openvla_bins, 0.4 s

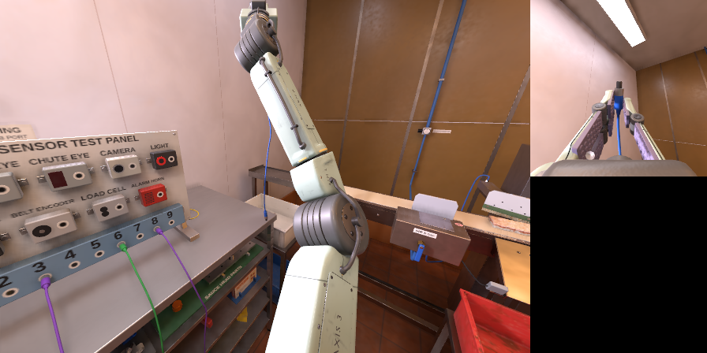R -12 -458 485, 2 -84 55, 100 1 -2, 13. Base. Head -22 19. Camera 1353, 0 -94 -33

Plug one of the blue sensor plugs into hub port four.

116 133 108 111 113 129 1 128 128 128 128 128
